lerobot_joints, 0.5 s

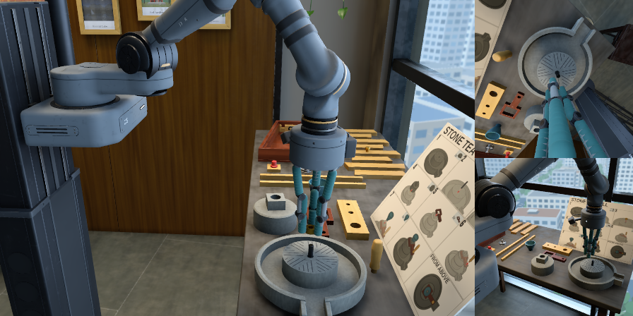R joints 4 23 48 96 -11 42 -25, 573 -193 120, -1 0 -100, -23 -97 0, 20. Torso joints 823. Base. Camera 480 -915 545, -7 93 -37, 100 7 0
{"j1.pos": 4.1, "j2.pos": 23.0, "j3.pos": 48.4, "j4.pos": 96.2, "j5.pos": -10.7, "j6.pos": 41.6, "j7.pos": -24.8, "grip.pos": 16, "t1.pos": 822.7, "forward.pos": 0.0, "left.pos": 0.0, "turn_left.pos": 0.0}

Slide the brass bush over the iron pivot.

{"j1.pos": 6.1, "j2.pos": 22.8, "j3.pos": 50.3, "j4.pos": 93.5, "j5.pos": -11.2, "j6.pos": 42.2, "j7.pos": -26.5, "grip.pos": 11, "t1.pos": 822.7, "forward.pos": 0.0, "left.pos": 0.0, "turn_left.pos": 0.0}
